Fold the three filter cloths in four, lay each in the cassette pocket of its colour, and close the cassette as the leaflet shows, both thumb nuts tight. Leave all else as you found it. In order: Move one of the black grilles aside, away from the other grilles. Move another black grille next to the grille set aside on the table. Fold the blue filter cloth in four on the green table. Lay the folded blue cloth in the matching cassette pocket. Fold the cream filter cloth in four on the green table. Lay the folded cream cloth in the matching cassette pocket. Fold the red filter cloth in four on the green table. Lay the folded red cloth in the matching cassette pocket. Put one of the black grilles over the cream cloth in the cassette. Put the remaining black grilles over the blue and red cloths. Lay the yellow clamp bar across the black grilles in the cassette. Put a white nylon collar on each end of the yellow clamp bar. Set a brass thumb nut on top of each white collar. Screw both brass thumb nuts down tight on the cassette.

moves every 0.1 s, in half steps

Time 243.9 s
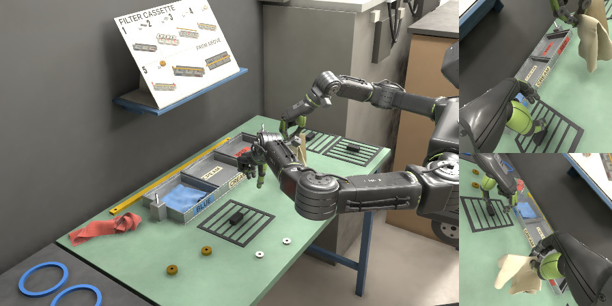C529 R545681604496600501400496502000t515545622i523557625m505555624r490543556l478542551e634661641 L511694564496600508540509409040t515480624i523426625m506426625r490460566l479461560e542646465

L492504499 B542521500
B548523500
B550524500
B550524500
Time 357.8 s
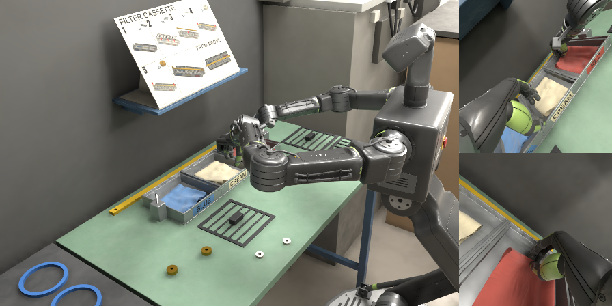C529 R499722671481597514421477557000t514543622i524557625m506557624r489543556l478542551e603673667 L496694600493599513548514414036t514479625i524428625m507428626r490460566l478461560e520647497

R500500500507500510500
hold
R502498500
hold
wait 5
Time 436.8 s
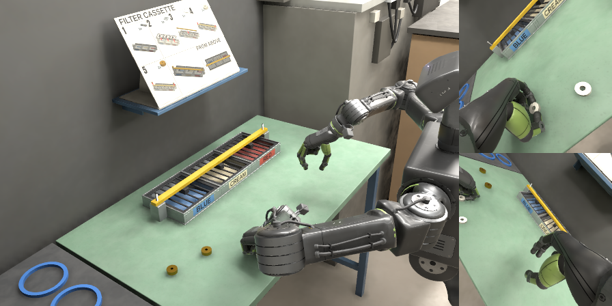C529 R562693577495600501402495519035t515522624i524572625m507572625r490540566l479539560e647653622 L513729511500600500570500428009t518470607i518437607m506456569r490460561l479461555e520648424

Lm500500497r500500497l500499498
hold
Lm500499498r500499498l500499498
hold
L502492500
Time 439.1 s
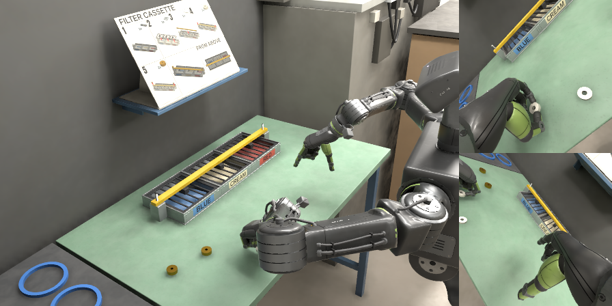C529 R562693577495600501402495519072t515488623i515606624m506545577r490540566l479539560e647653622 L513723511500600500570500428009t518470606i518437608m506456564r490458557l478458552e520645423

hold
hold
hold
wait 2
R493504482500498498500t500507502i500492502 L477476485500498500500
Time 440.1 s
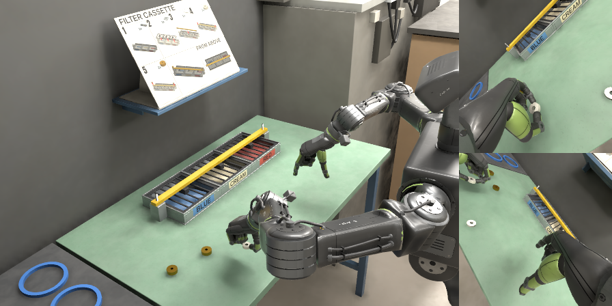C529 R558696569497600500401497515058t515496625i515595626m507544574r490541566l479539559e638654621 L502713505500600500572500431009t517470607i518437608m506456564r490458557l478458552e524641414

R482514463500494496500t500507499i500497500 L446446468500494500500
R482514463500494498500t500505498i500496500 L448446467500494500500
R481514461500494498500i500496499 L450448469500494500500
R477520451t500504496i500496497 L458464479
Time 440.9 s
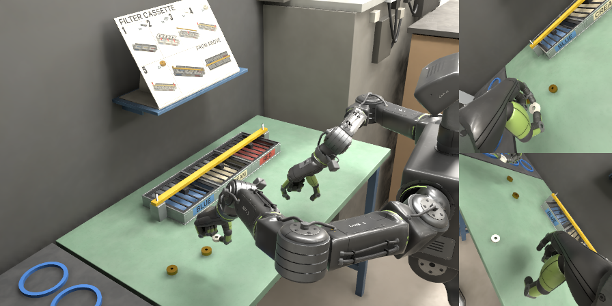C529 R547706549500600500401500510040t515509617i515584618m507544574r490540566l479539560e611660611 L484699496500600500577500436009t517470607i518437608m506456564r490458557l478458552e528637410

R472526434t501505492i501496493 L474488496500496500500
R472528434t501506494i501496493 L476488496500496500500
R472528434i501496496e442516448 L474488498500496502500
R472528434t501505498i501496498e446514445 L474490498500496502500
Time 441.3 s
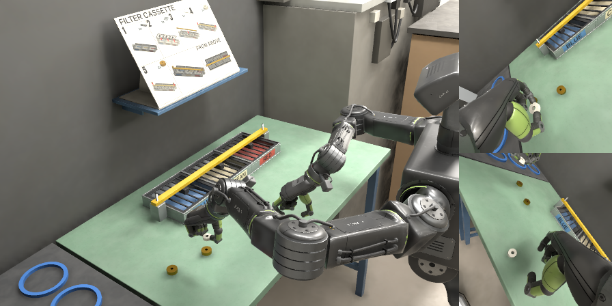C529 R540713532500600500401500510029t516517607i516578608m507544574r490540566l479539560e598664600 L477696495500600500579500439009t517470607i518437608m506456564r490458557l478458552e527636411

R472524440t500504499i500496500 L476490496500496500500t499499499i501506497
R484514463t500502500i500499500r500500499 L488492497
R497504488t500503499i500497499m499500498r500500498l500500499 L498494500
Rt500499500i500498500m499500500r500500499l499500500
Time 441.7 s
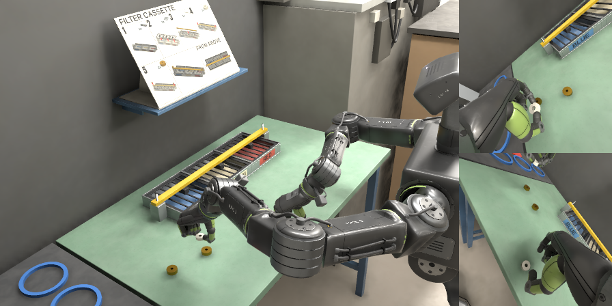C529 R535717524500600500401500510024t516520606i516575607m507544574r490540566l479539559e591667593 L473696494501600500580500440009t517470607i518437608m506456564r490458557l478458552e527636412

Rt500502499i501495499m500500499r500500499l500500499
Rt500499500i500499500m500500501r500500501l500500501
Rt500503499i500497499m500500499r500500499l500500499
Rt500499500i500500501m500500501r500500501l500500501 L502498502
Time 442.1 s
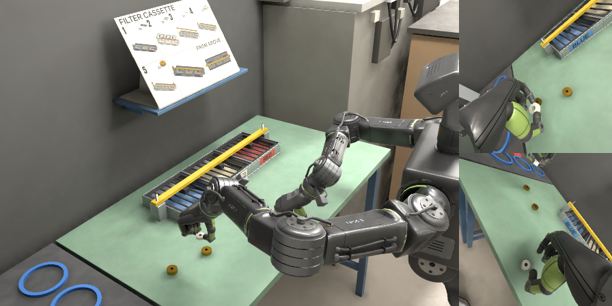C529 R535717524500600500401500510021t516521606i517571607m506544574r490540565l479539559e591667593 L473695495500600500580500440009t517470607i518437608m506456564r490458557l478458552e527636412

Rt500503500i500497500m500500499r500500499l500500499
Rt500499501i499502501m500500501r500500501l500500501
hold
hold
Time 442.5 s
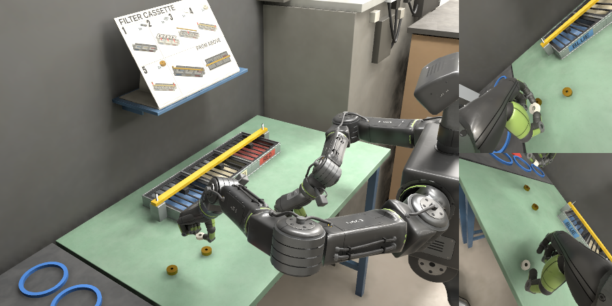C529 R535717524500600500401500510021t516522606i517572608m506544574r490540566l478539560e591667593 L473695495500600500580500440009t517470607i518437608m506456564r490458557l478458552e527636413

R502512502i500501500
R502526502
R502532502
R500530502
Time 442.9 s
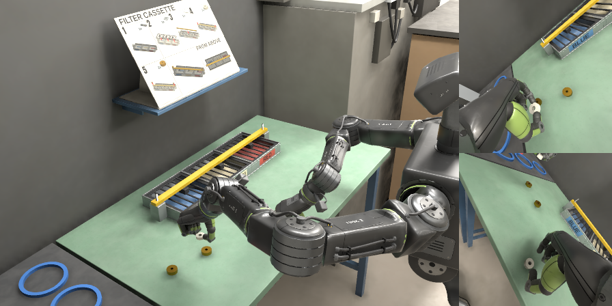C529 R535722524500600500401500510022t516521606i517573608m506544574r490540566l478539560e592670593 L473695495500600500580500440009t517470607i518437608m506456564r490458557l478458552e527636413

R500530502
R502530502
R502522502
R502512502
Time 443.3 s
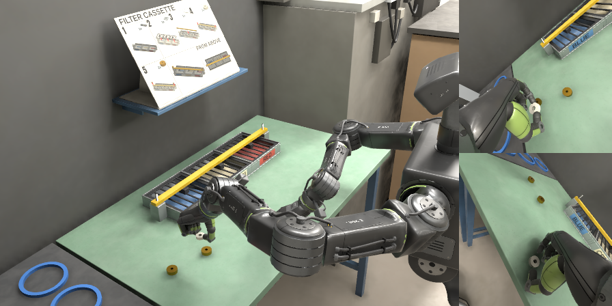C529 R535728524500600500401500510022t516521606i517573608m506544574r490540566l478539560e593673592 L473695495500600500580500440009t517470607i518437608m506456564r490458557l478458552e527636413

R502508500
R502508500
hold
hold
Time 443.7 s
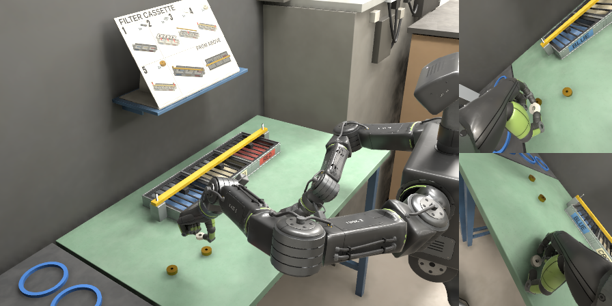C529 R535730524500600500401500510022t516521606i517572608m506544574r490540566l478539560e593675592 L473695495500600500580500440009t517470607i518437608m506456564r490458557l478458552e527636412

hold
hold
hold
R504498502
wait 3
R502500500
R502502500
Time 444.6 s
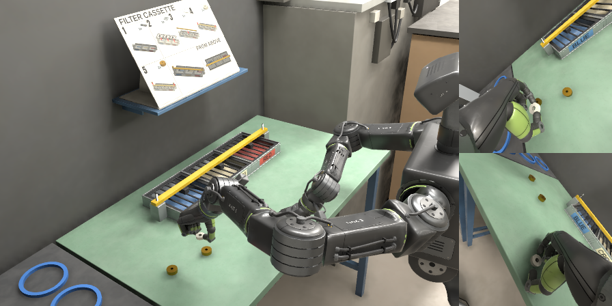C529 R535730524500600500401500510022t516521606i517572607m506544574r490540566l478539560e593675592 L473695495500600500580500440009t517470607i518437608m506456564r490458557l478458552e527636412

hold
hold
Rt501505500i501495500
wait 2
Ri500496501
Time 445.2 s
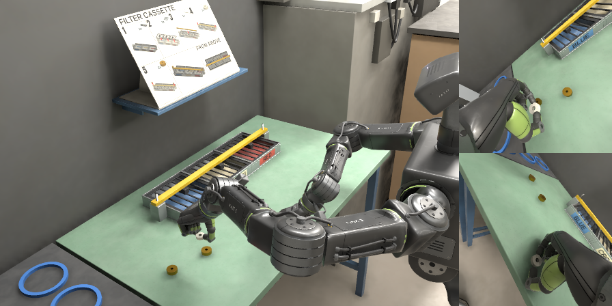C529 R535730524500600500401500510016t517525606i518568607m506544574r490540566l478539560e593675592 L473695495500600500580500440009t517470607i518437608m506456564r490458557l478458552e527636413

Ri500496501
Rt500502500i500496500
R504500502t500503500i500495500
Rt500504500i500495500
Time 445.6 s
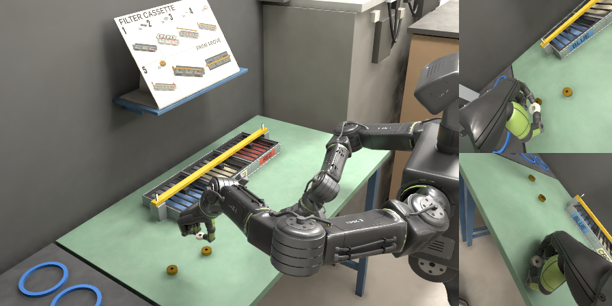C529 R535730524500600500401500510011t517527606i518564607m506544574r490540566l478539560e593675592 L473695495500600500580500440009t517470607i518437608m506456564r490458557l478458552e527636413

Rt500500499i500499500
Rt500502499i500498499m500500498r500500498l501500498
Rt500503498m500500497r500500497
Rt501504499i501496499m500500497l501500497
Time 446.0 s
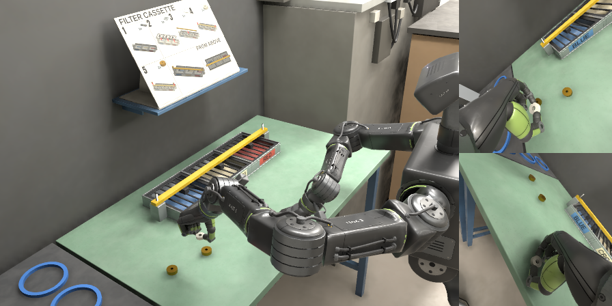C529 R535730524500600500401500510010t517528606i518563607m506544572r490540564l479539558e593675592 L473695495500600500580500440009t517470607i518437608m506456564r490458557l478458552e527636413

Rm500500497r500500497l501500497
Rm500500497r500500497
Rt500503499m500500497r500500497l500500498
Rm500500497r500500497l500500498
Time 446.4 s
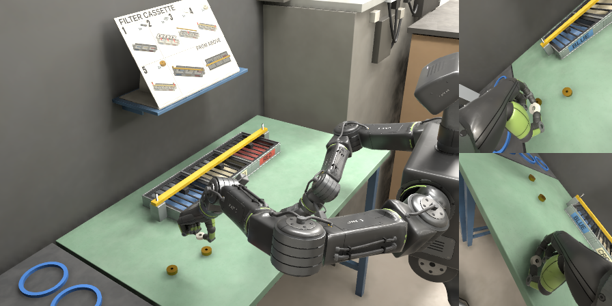C529 R535730525500600500401500510010t518529606i518563608m506544569r491540561l479539555e593675592 L473695495500600500580500440009t517470607i518437608m506456564r490458557l478458552e527636413

hold
Rm500500497r499501498l500501498
hold
R502496500e496490500
R502488500
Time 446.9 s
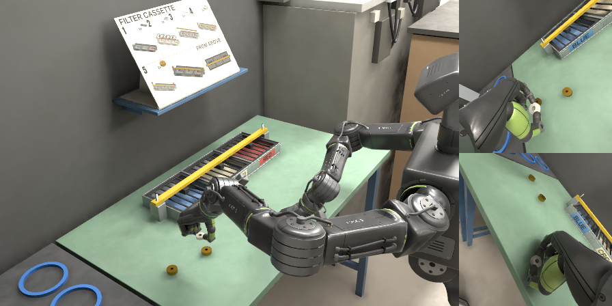C529 R535730525500600500401500510010t518529607i518563608m506544565r490540558l479540553e593674592 L473695495500600500580500440009t517470607i518437608m506456564r490458557l478458552e527636413

R502482500m500501499r500502499l500501499
R502478500
R502478502
R502478502
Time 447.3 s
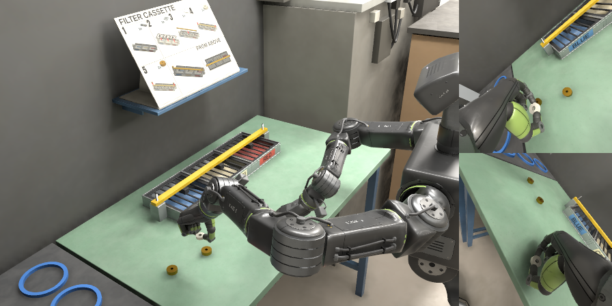C529 R535726525500600500401500510010t518529607i518563608m506545564r490542557l478541552e592672593 L473695495500600500580500440009t517470607i518437608m506456564r490458557l478458552e527636412

R502484500
hold
R502496500t499501499i500496498m500500501
Rt499500499i500497498m500500502r500500501l501500501
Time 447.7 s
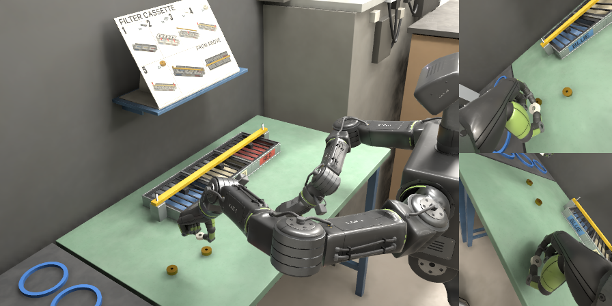C529 R535724524500600500401500510010t518529607i518563608m506545564r490542557l478541552e592671593 L473695495500600500580500440009t517470607i518437608m506456564r490458557l478458552e527636412

Rm500499503r500499502l501499502
R507482510
R512452525500504500500r500499502
R514428537500506500500
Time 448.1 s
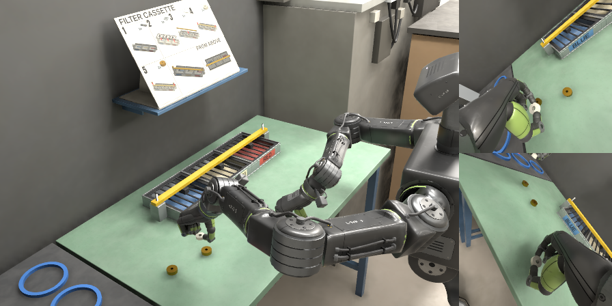C529 R537717528500600500401500512010t517528606i518563607m506544567r490541560l479540554e593668595 L473695495500600500580500440009t517470607i518437608m506456564r490458557l478458552e527636412

R515422539500506500500e518450531
R517432549500508500500
R522448565500512500500
R527460576500512500500
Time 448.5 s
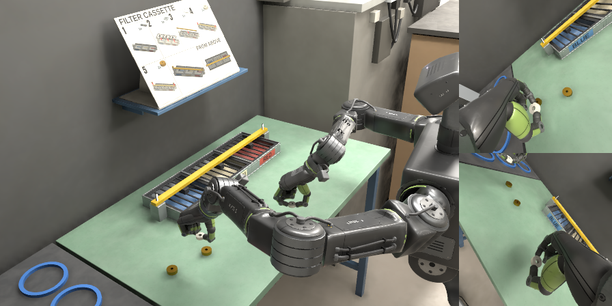C529 R540705540500600500402500519010t517528606i518563607m506544567r490541560l479540554e600660603 L473695495500600500580500440009t517470607i518437608m506456564r490458557l478458552e527636412

R527464580500512500500
R527464578500512498500
R527464578500512498500e559476536
R529472578500512500500e567480538 L502498500
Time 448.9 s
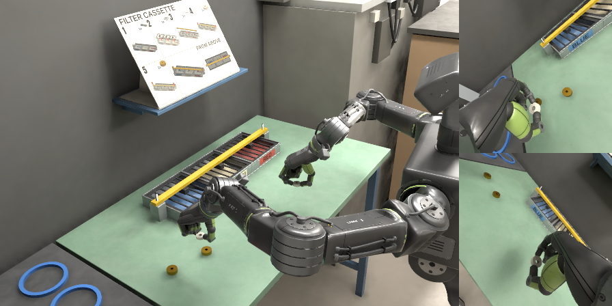C529 R546697557500600500404500528010t517528606i518563607m506544567r490541560l479540554e613656612 L473695495500600500580500440009t517470607i518437608m506456564r490458557l478458552e527636412

R531484578500512500500
R531494578500512500500
R531498578500514500500
R533498576502514500500
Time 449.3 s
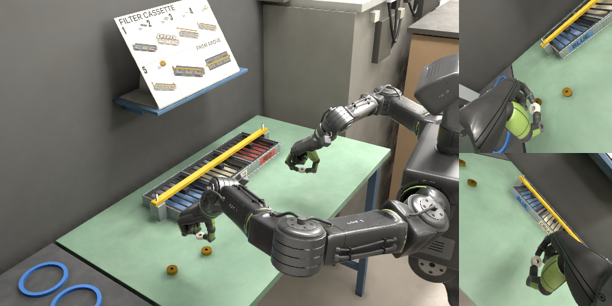C529 R553696574500600500407500537010t517528606i518563607m506544567r490541560l479540554e629655619 L473695495500600500580500440009t517470607i518437608m506456564r490458557l478458552e527636412

R533496576502512500500
R531496576500512500500e569494513
R531498578500514500500
R531496578500514500500
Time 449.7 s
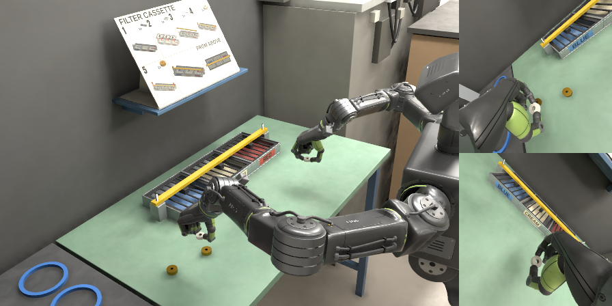C529 R559696591500600500411500546010t517528606i518563607m506544567r490541560l479540554e644655622 L473695495500600500580500440009t517470607i518437608m506456564r490458557l478458552e527636412

R533498576500512500500m500500501
R533496576500512500500t500502500
R531496578502514500500
R531496576502512500500t500502499m500500499r500501499
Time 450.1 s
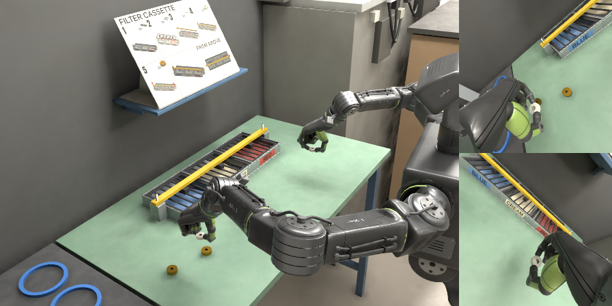C529 R566695608500600500416500554010t517529607i518563608m506544568r490541560l479540554e657655622 L473695495500600500580500440009t517471607i518437608m506456564r490458557l478458552e527636413

R531498576500512500500
R526498558500510500500
R514496527
hold
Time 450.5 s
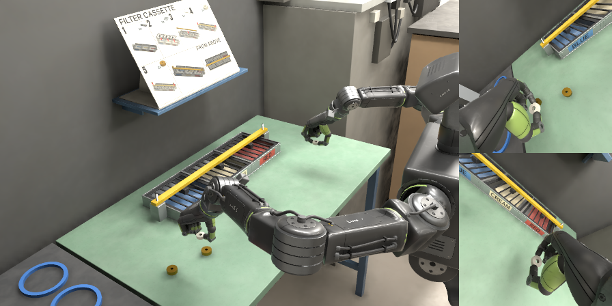C529 R570695618500600500419500559010t517529607i518564608m506544567r490542559l479540554e665655621 L473695495500600500580500440009t517471607i518437608m506456564r490458557l478458552e527636413

Rt500500499m500500501r500499501l500500501
Lt501498499
hold
hold
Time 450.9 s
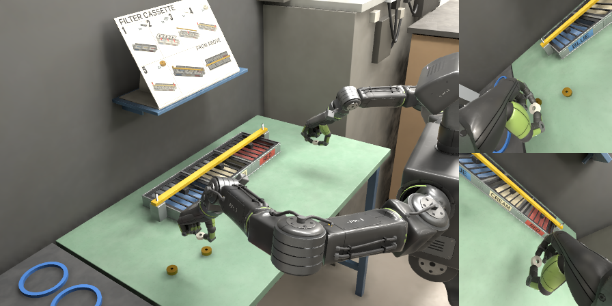C529 R570695617500600500419500559010t517528606i518563607m506544568r490541560l479540555e665655621 L473695495500600500580500440009t518471607i518438608m506456564r490458557l478458552e527636413

R500498496
hold
hold
hold
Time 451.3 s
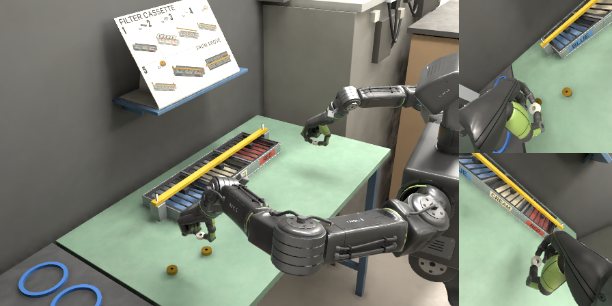C529 R570695617500600500419500559010t517528606i518563607m506544568r490541560l479540555e664655621 L473695495500600500580500440009t518471607i518438608m506456564r490458557l478458552e527636413

B502499500
B509496500
B519491500
B529485500
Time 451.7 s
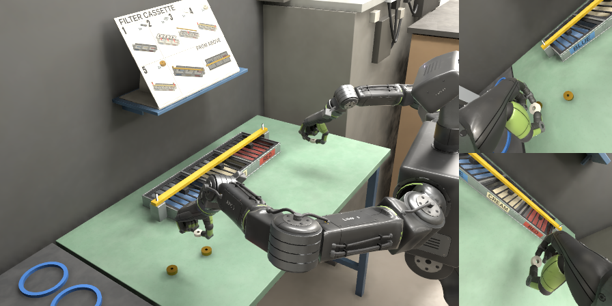C529 R567694621500600501419499559010t517528606i518563607m506544568r490541560l479540555e662655625 L470695499500600501580500440009t518471607i518438608m506456564r490458557l478458552e524636416

B537481500
B544478500
R500502504498500500500 B550475501
R500498500 B555472501
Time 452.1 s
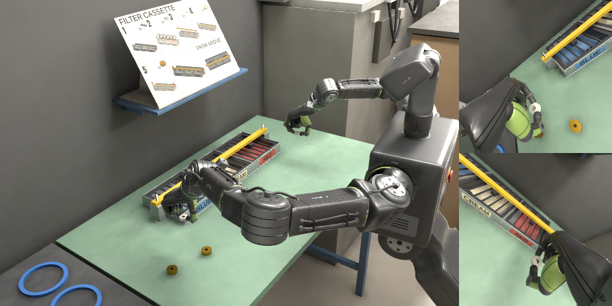C529 R554695641500600500419500559010t517528606i518563607m506544568r490541560l479540555e651655642 L458695518500600500580500440009t518471607i518438608m506456564r490458557l478458552e513636434

B557471500
B558471500
B557472500
B554473501
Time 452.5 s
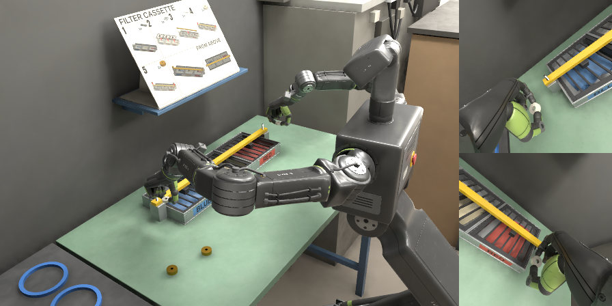C529 R539696665500600500419500559010t517528606i518563607m506544568r490541560l479540555e636655666 L443696543500600500580500440009t518471607i518438608m506456564r490458557l478458552e498636457

Lt498498499 B550475500
B544477500
B537481500
B528486501
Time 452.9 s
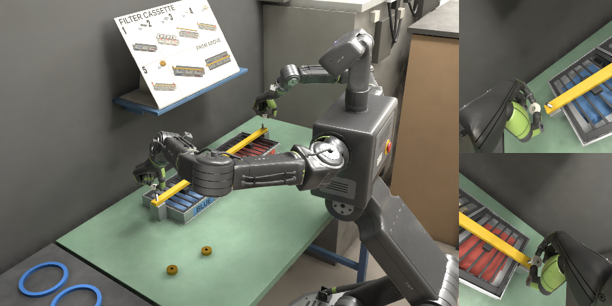C529 R528696682500600499419500558010t517528606i518563607m506544568r490541560l479540555e624655684 L432695560500600500580500440009t517471607i518438608m506456564r490458557l478458552e487636475

B519491500
B509495500
hold
hold
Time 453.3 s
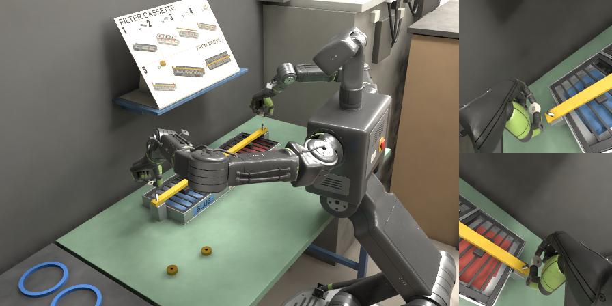C529 R526695685500600500419500558010t517528606i518563607m506544568r490541560l479540555e621655689 L430695562500600500580500440009t517471607i518438608m506456564r490458557l478458552e484636480

hold
hold
hold
hold
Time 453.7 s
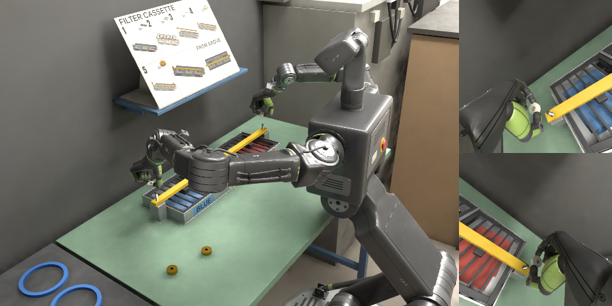C529 R526695685500600500419500559010t517528606i518563607m506544568r490541560l479540555e621655689 L430696563501600500580500440009t517471607i518438608m506456564r490458557l478458552e484636480

hold
hold
R504508502 L508506499
R504520504 L512516501
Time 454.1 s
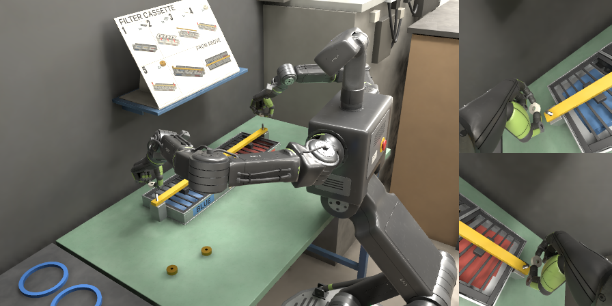C529 R526697685500600500419500558010t517528606i518563607m506544568r490541560l479540555e621655689 L431697563500600500580500440009t517471607i518438608m506456564r490458557l478458552e484636480

R504524506 L512520503
R506522506 L512518503
R504520504 L508514501
R504518500 L504512498
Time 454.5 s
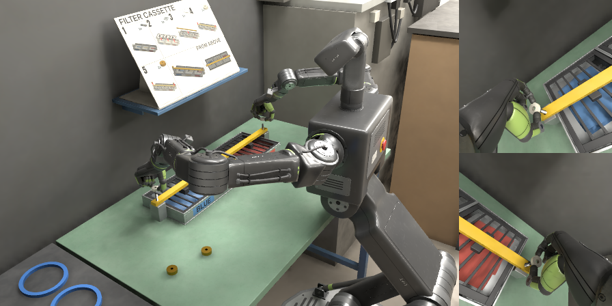C529 R527702686500600500419500559010t517528606i518563607m506544568r490541560l479540555e622657689 L432701563500600500580500440009t517471607i518438608m506456564r490458557l478458552e483638480

R502514498 L502512498
R500512498 L502512498
R500508500
R502502500 L502500500
